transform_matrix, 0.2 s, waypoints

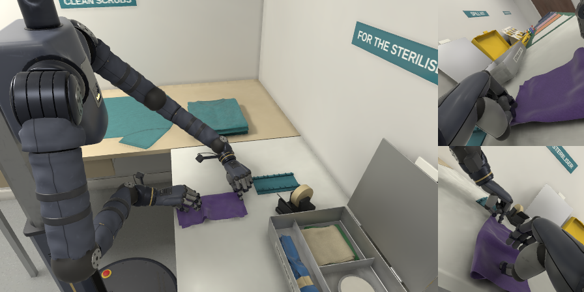R 342 -74 879, 56 -7 -82, 82 -10 57, 32, tips 15 23 124, 21 69 125, 4 70 126, -12 70 122, -28 72 109. L 524 -71 865, 10 -50 -86, -17 84 -51, 0, tips 21 -44 80, 17 -50 125, 6 -44 74, -10 -40 66, -22 -39 60. Base. Camera 236 -794 1611, 23 80 -56, 96 -28 -1
right matrix: 0.122 0.818 0.561 0.342 0.993 -0.100 -0.070 -0.074 -0.001 0.566 -0.825 0.879; gripper: 0.032; thumb: 0.015 0.023 0.124; index: 0.021 0.069 0.125; middle: 0.004 0.070 0.126; ring: -0.012 0.070 0.122; little: -0.028 0.072 0.109
left matrix: -0.981 -0.169 0.099 0.524 -0.196 0.842 -0.503 -0.071 0.002 -0.513 -0.859 0.865; gripper: 0.000; thumb: 0.021 -0.044 0.080; index: 0.017 -0.050 0.125; middle: 0.006 -0.044 0.074; ring: -0.010 -0.040 0.066; little: -0.022 -0.039 0.060
base: 0.000 0.000 0.000

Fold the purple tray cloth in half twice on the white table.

right matrix: 0.104 0.835 0.540 0.341 0.995 -0.087 -0.058 -0.079 -0.002 0.543 -0.840 0.889; gripper: 0.036; thumb: 0.015 0.018 0.125; little: -0.028 0.071 0.109
left matrix: -0.979 -0.179 0.099 0.523 -0.204 0.846 -0.492 -0.076 0.004 -0.502 -0.865 0.877; index: 0.017 -0.052 0.125
